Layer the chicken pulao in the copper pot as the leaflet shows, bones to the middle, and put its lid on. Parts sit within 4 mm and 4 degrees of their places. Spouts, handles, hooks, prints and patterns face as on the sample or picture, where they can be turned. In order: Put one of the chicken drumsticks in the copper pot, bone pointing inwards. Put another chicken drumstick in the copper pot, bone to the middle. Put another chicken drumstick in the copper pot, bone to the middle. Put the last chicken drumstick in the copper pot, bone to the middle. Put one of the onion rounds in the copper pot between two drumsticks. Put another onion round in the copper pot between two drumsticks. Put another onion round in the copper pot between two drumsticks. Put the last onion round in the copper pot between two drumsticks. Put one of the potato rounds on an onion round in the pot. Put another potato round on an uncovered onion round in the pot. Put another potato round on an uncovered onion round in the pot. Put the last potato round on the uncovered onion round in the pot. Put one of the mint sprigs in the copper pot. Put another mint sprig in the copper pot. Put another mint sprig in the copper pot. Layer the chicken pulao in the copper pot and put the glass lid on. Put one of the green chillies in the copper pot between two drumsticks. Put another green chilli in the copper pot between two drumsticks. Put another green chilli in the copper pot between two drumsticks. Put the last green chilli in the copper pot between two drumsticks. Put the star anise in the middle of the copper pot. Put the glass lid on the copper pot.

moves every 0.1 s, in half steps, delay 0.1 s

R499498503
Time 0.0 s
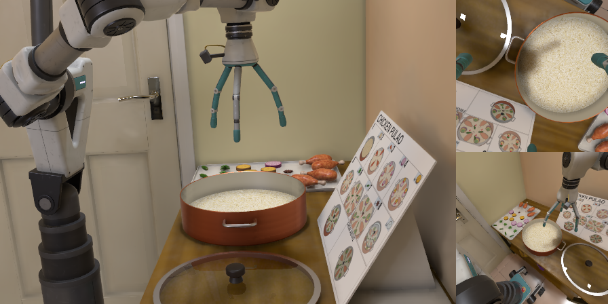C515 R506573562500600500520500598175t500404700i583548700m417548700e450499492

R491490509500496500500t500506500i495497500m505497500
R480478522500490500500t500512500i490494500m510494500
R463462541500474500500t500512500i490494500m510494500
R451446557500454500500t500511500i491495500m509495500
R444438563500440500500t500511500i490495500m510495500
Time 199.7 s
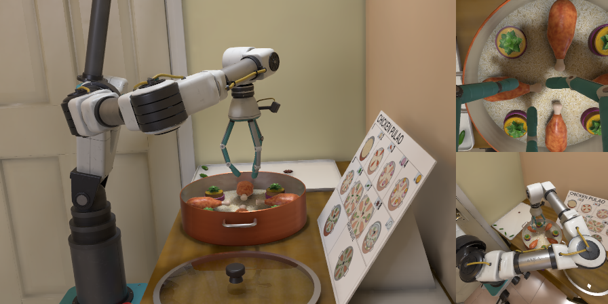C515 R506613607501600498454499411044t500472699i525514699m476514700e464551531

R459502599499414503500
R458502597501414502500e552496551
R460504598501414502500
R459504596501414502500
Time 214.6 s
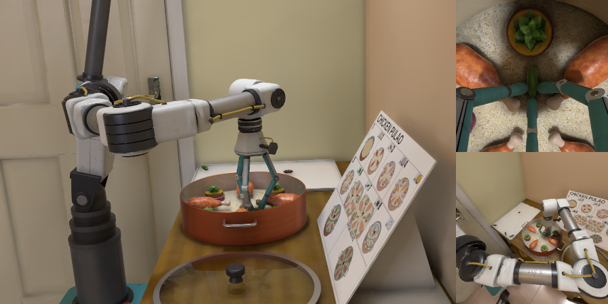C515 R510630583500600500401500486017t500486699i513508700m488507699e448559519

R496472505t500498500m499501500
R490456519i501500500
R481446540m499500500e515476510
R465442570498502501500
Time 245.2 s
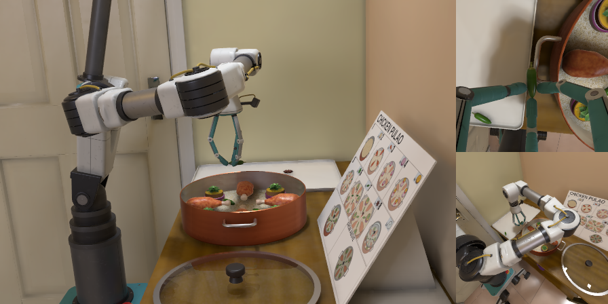C515 R498614635500600501464500407016t500485699i513507700m488507699e479551546

R539486377499432498500
R541492376499436498500
R538500383499446498500m501500500
R536510395498458501500
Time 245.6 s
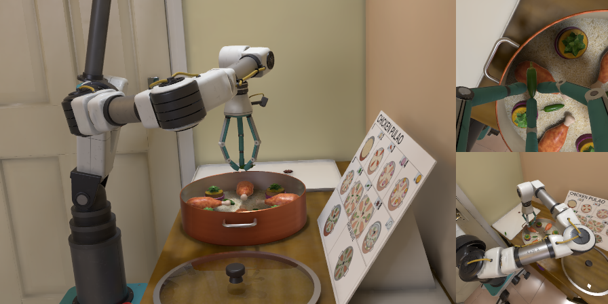C515 R505612613500600501502501400016t500485699i513507700m488507699e466554532

R529518417498472501500i499498499
R520526441497484499500
R512528464499492498500
R505524484i498499500
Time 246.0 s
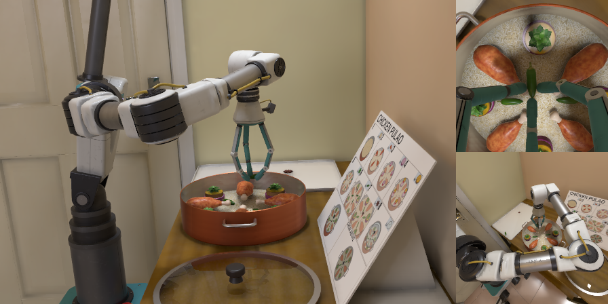C515 R510616599499600500519500402016t500485699i513507699m488507699e460557527

R500514496
hold
hold
R499498503
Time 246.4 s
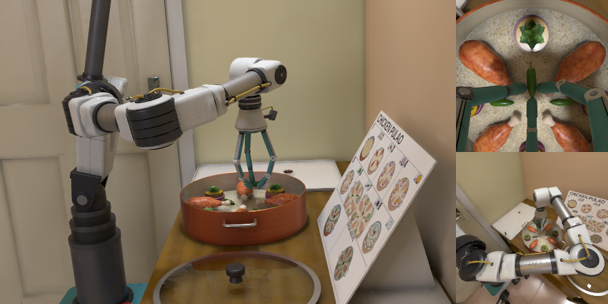C515 R511619597500600500520500402016t500485699i513507700m488507699e459558526

hold
hold
R497510504500502500500
R497522502500506500500m501499499
R497540502500508500500
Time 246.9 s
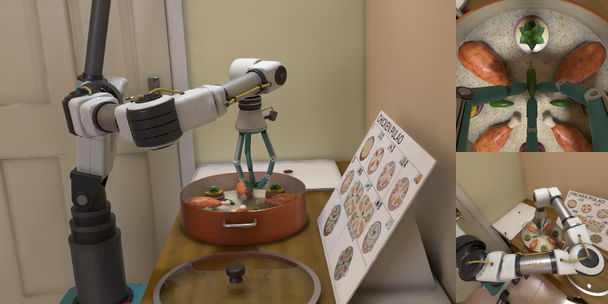C515 R511621597500600500518500402016t500485699i513507700m488507699e459559526

R497548502500508500500
R497546502
R498538501m501500500e495510496
R498524501
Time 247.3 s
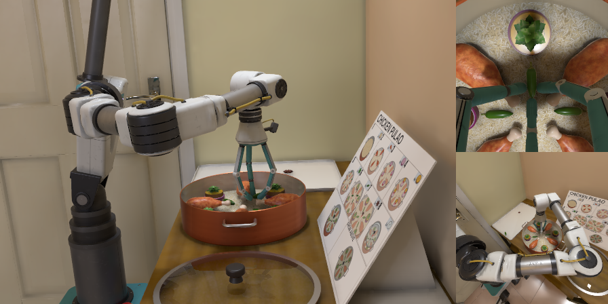C515 R510629597500600500515500401016t500485699i512507700m488507699e459562526

R499514503
Rm501499500
hold
hold
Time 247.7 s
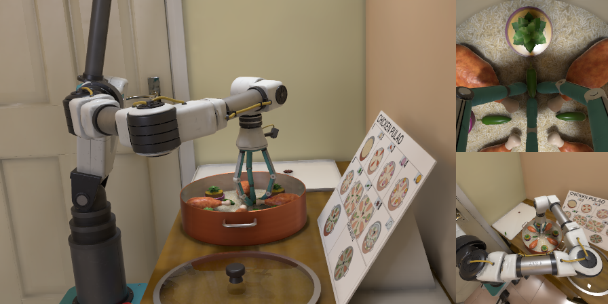C515 R510631597500600500515500401016t500485699i512507700m488507699e458562525

Ri499499499
R498496501t500501500m501500500
R498494501t500499500i501500500m499500500
R498492501t500498500i501501500m499501500
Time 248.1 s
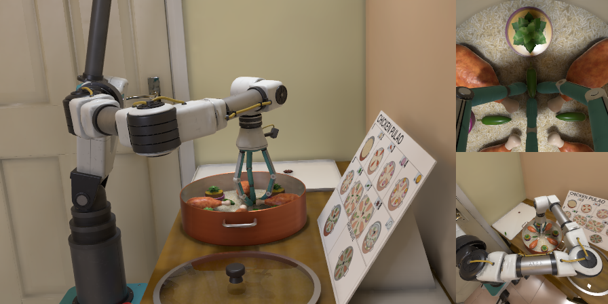C515 R510631597500600500515500401017t500485699i513507699m488507699e458562525

R499482503i502501500m498501500
R498472505
R490456519500504500500m499501500
R479444537500508500500m499501500
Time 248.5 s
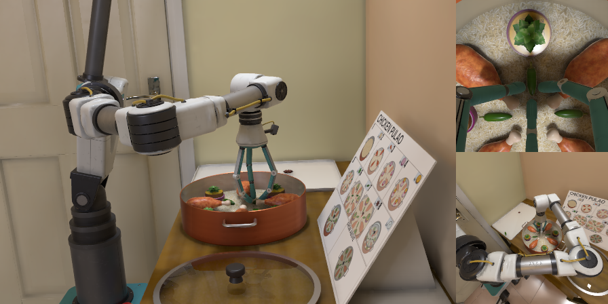C515 R510627598500600501514501401021t500483699i515508700m486508699e459561526

R464440566499520503500
R450442592500532504500
R439452609501546506500
R436460616501556506500e557474553
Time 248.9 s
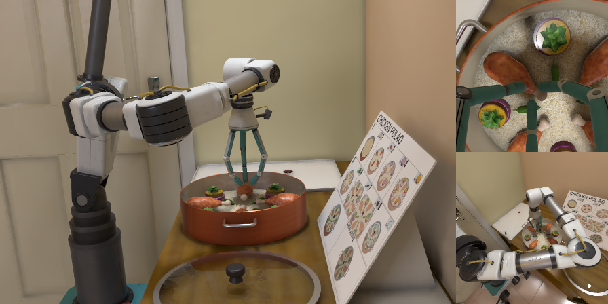C515 R503618612498600501498501400021t500483699i515508700m485508700e466556532

R435468618501562506500e558470559
R434476619502566508500e558470566
R434484619500566509500
R434490619500566509500
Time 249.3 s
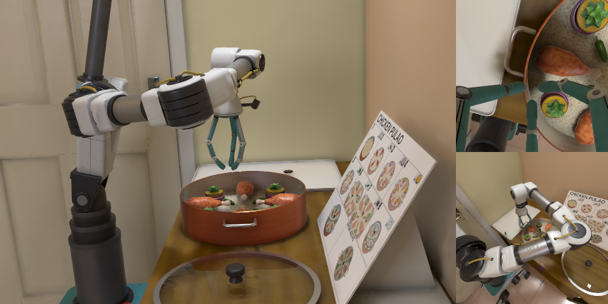C515 R492613632495600503461501408021t500483699i515508700m485508700e477550544

R434500619500566509500
R433510618500566509500
R432524616499564510500e550490589
R435538609499562510500e545496589
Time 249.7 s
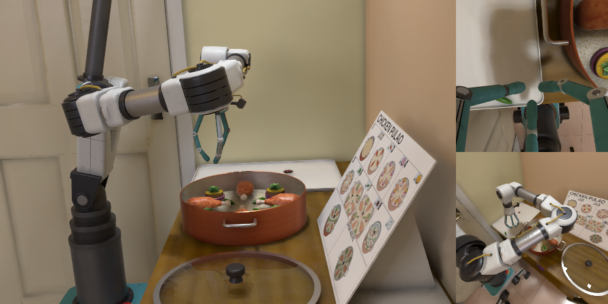C515 R480615652491600505429497430021t500483699i515508700m485508700e488547561

R444554593498552508500
R453564572499538507500
R467564548500524504500
R477556529
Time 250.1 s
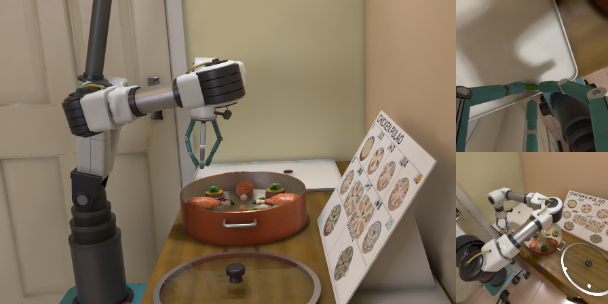C515 R471625666488599506414493450021t500483699i515508700m485508700e494549574

R489540513
R494524506502502499500
R497512502
hold
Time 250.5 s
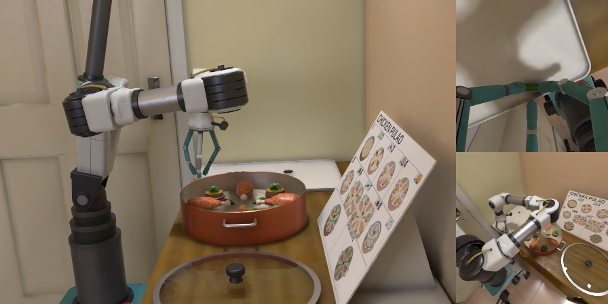C515 R470631668488599507412493452021t500483699i515508700m485508700e495552576

R498500501500500500500
hold
hold
R497504504t500498500i502501500m499501500
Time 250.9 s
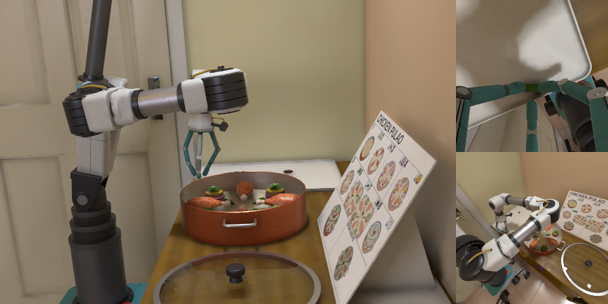C515 R470631668488599507412493452021t500483699i515508700m485509700e495553576

R496514505
R495524503t500499500i501501500
R495530503500502500500
R495526503
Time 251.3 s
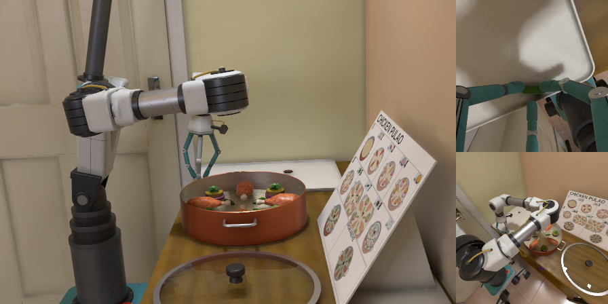C515 R470634668488599507412493452025t500481699i516509700m484509700e495555576

R495518503
hold
hold
hold
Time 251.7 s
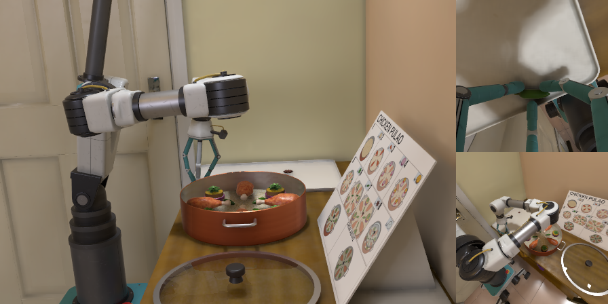C515 R469637668488599507412493453024t500481699i516509700m484509700e495556577

Rt500502500i498498500m503498500
Rt500505500i496497500m504497500
Ri496497500m504497500
Rt500505500i495498500m505497500
Rt500505500i495498500m505498500
Rt500505500i499500500m500500499
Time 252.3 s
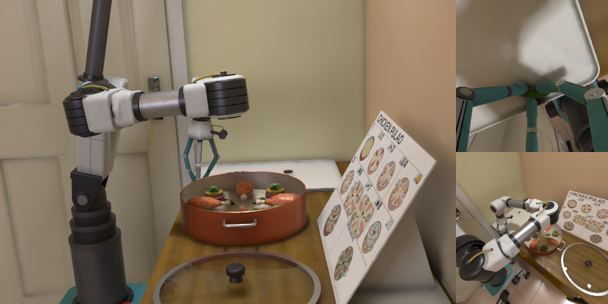C515 R469637668488599507412493453014t500487700i512506700m489506700e495556577

Rt500506499m500500499
Rt500506499
Rt500506500
Rt500501499i497498499m502497499
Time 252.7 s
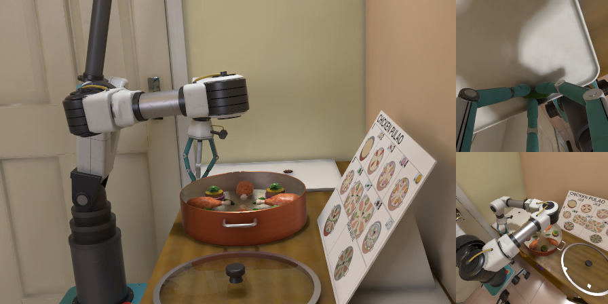C515 R469637668488599507412493453011t500491700i511506700m488509700e495556577

Rm502497499
R500498500
R501498497i499500500
R504498495
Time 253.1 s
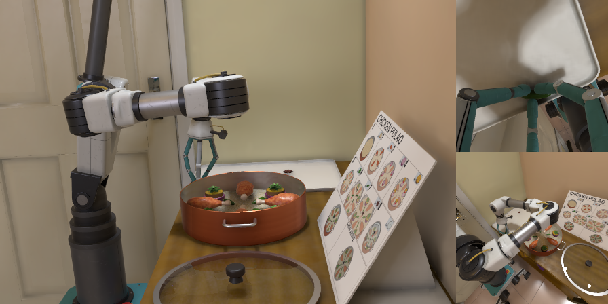C515 R469637668488599507412493453011t500491699i510505699m487508700e495556576

R507498492
R511498487
R512498484
R511500487
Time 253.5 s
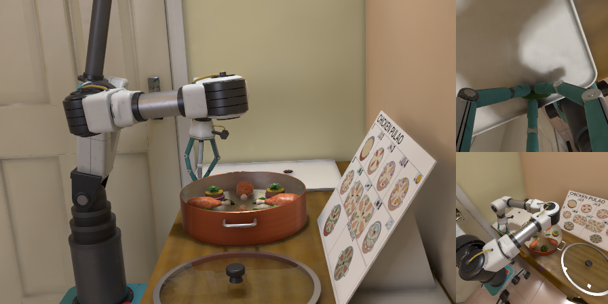C515 R471637666488599507412493453011t500491699i510505699m487508700e494556573

R507500492
hold
hold
R498498501
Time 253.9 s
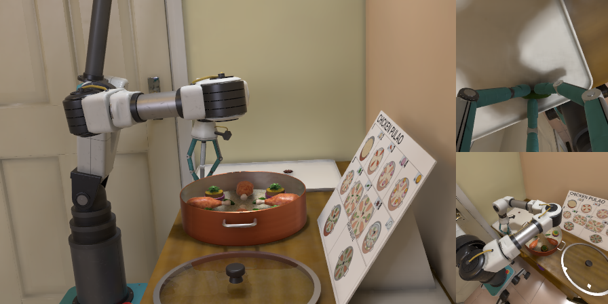C515 R472637664488599507412493453011t500491699i510505699m487508700e494557572

hold
hold
Rt500501500m501499500
R498496501t500499500i499500500m500499500
Ri501501500m499500500
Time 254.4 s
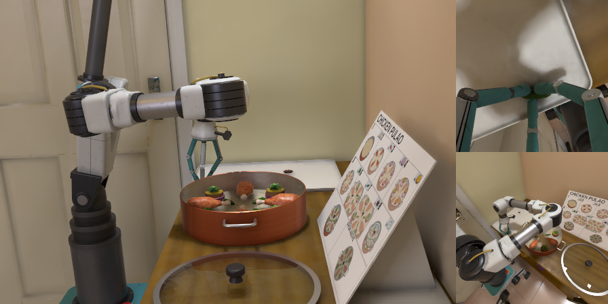C515 R472637664488599507412493453011t500491699i510505699m487508700e494556572

R498494501t500498500i502501500m498501500
R499488503t500498500i503502500m498502500
R501480502t500493500i506503500m495503500
R499472498497508499500t500492500i506504500
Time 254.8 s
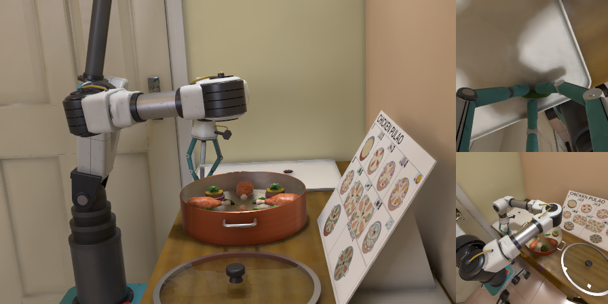C515 R472636664488599507412493453016t500488699i512506699m485510700e494556572

R495468496494520497500m498500500
R487472493490538494500m501499500e496458505
R480480493488550491500
R478490494487554489500
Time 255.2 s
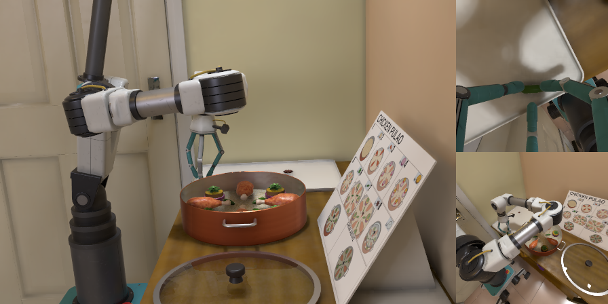C515 R472631663491599505406494466027t500481699i517510700m483510700e493549573

R480496493490550490500
R484500495492542490500
R486502496494532494500
R489506497495522496500
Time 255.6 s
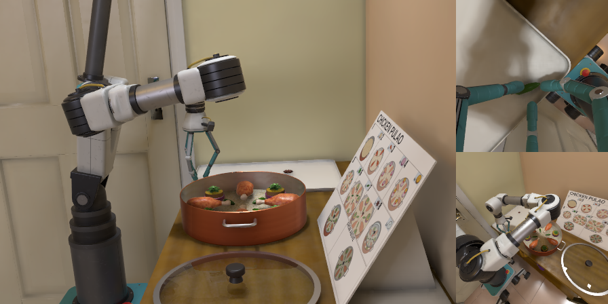C515 R469631661498600501400498495026t500481699i517510700m483510700e493544577

R493506499
R496504500499506498500
hold
hold
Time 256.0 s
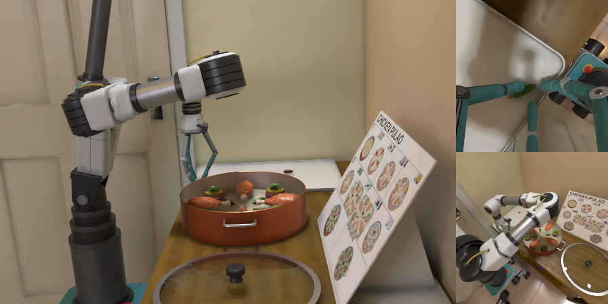C515 R468632661500600500400500502026t500481699i517510700m483510700e494544578

hold
R499506503500502500500
R497514504500504500500
R497526504500506500500
R497532504
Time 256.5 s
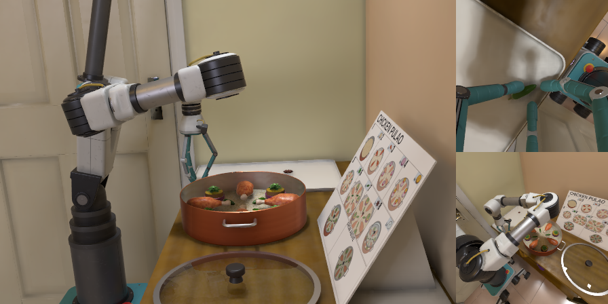C515 R468633661500600500400500504026t500481699i517510700m483510700e494545578

R498528501
R498520501500502500500
hold
hold
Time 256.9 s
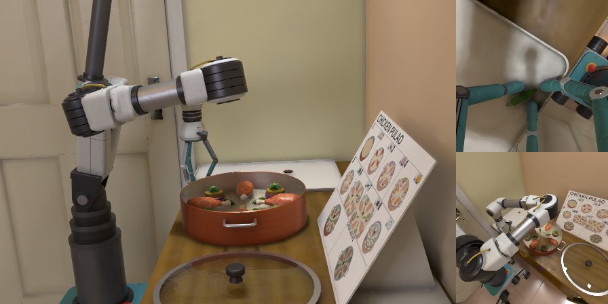C515 R468638661500600500400500506026t500481699i517510700m483510700e495547579

hold
Rt500502500i497499500m503498500
Rt500504500i496498500m505497500
Rt500504500i496497500
Rt500504500i496497500m505497500
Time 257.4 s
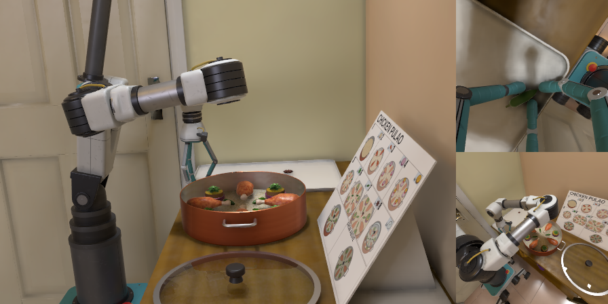C515 R468638661500600500400500506018t500484699i514508700m487508700e495547579

Rt500504500i496498500
Rt500501500i498499499m502498499
R498498501
R498488501
R498474501i499500500m502499499
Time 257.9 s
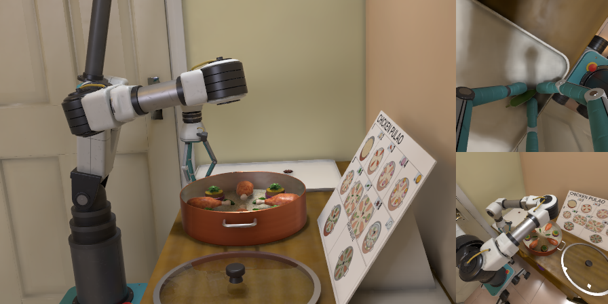C515 R468638661500600500400500506016t500485700i512507699m488507700e495547578

R501452497500496500500t500501499
R503436489500488500500i500499500e482464471
R510426469500470500500e473466447
R516426450500450500500
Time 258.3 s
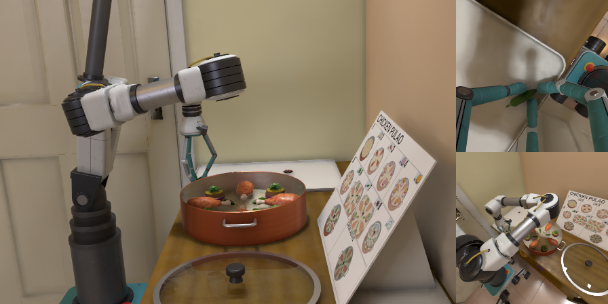C515 R469630660500600500400500502016t500485699i513507699m488507699e492542574

R520436436500432500500i499500500
R521450431500420500500m501499500
R521462431499414498500
R523470430497412499500
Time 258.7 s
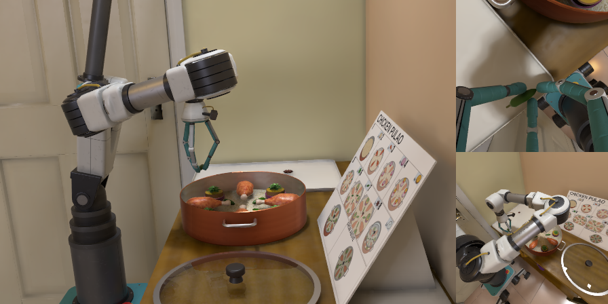C515 R473620649500600501407500463016t500485699i513507700m488507700e485542559

R524474432497410499500i499500499m501498499
R524478432498410501500e453520423
R523480430500410500500
R524482427500410500500
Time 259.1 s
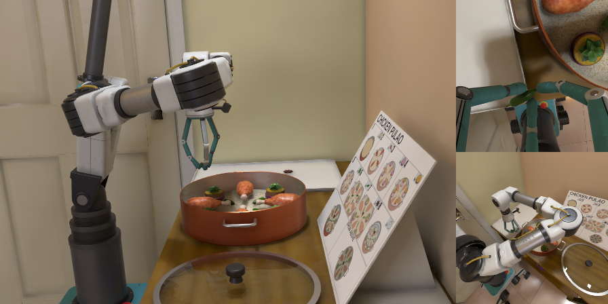C515 R477616636500600500439500421016t500485699i512507699m488507699e478546546

R524484427499410498500
R524488427497410499500
R523490430497410499500
R523492430498410501500e441526439
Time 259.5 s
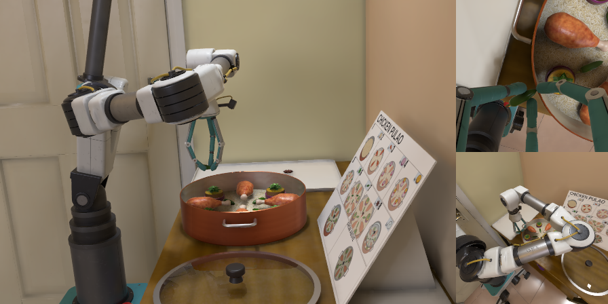C515 R481613623500600500488500401016t500485699i512507699m488507699e469551535

R525494429500410500500e437522444
R524496427500410500500
R524496427499410498500
R525498426499410498500i500499500
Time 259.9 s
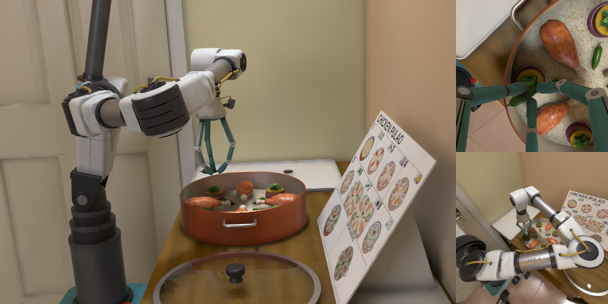C515 R486613610500600500541500409016t500485699i512507699m488507699e458554526

R524500425497410499500
R526504424498410501500m502499500
R527508421498420501500i499500500
R526514419498432501500
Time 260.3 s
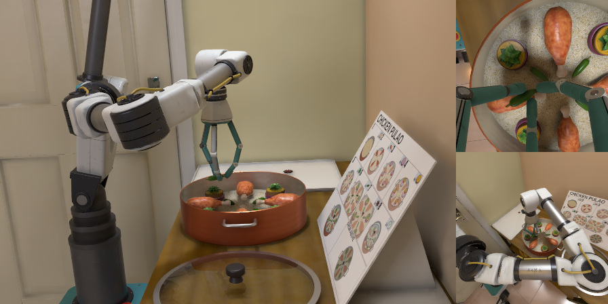C515 R490613597500600500582500442016t500485699i513506699m488507700e449559520

R523520430499452498500e443512472
R516522447499470498500
R510518469
R505514484i499499500
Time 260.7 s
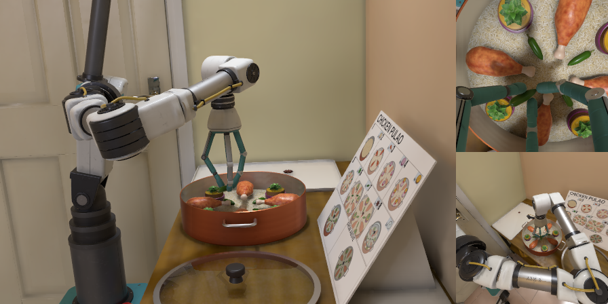C515 R494617585500600500594500466016t500485699i512507699m488507700e441560516

R501508497500498500500
R498502501
hold
hold
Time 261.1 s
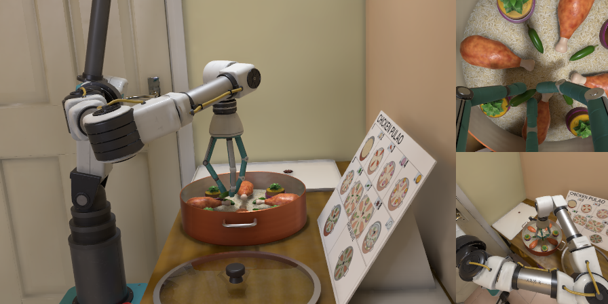C515 R495619584500600500595500468016t500485699i512506699m488507700e440561516

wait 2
R499510503
R499524503500502500500
R499542503
R498550501
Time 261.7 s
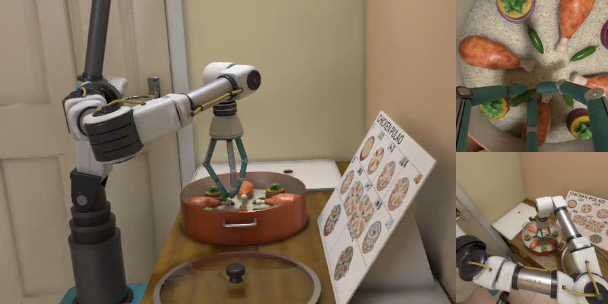C515 R495621584500600500594500467016t500485699i512506699m488507700e440562516

R498548501500502500500
R498540501
R499526503
R499516503i499500500
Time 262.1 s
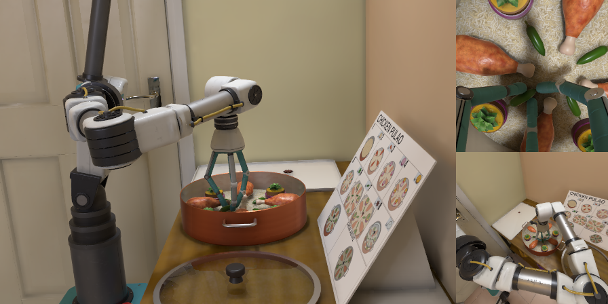C515 R495629584500600500594500466016t500485699i512506699m488507700e439565515

hold
hold
hold
hold
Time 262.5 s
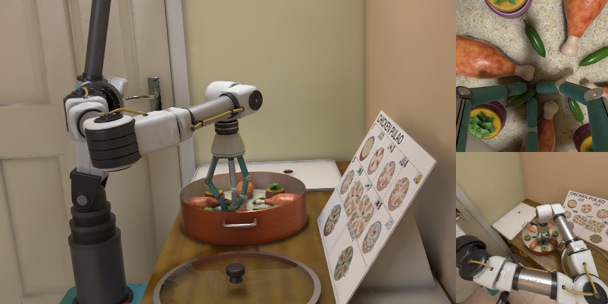C515 R495631584500600500594500466015t500485699i512506699m488507700e439565515

R497496502m500499500
R497494502t500499500i501500500m499500500
R497492504t500498500i501501500m499501500
R499484503i502501500m499501500
R500472504i502502500m498501500
R506458519t500501500m497501500
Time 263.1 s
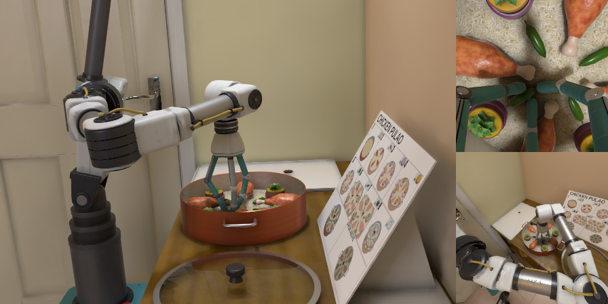C515 R495630584500600500594500466019t500483699i513507699m487508700e440565515

R516450541t500500501m498501500
R529450573e575478536
R540454597500498500500
R547460613
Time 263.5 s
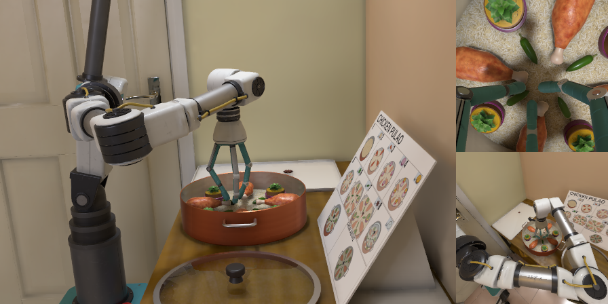C515 R499622591500600500594500466021t500483700i515508700m485509700e451561521

R548466620500496500500
R549472621
R550474623499496498500e598480590
R550478623499496498500e591480594
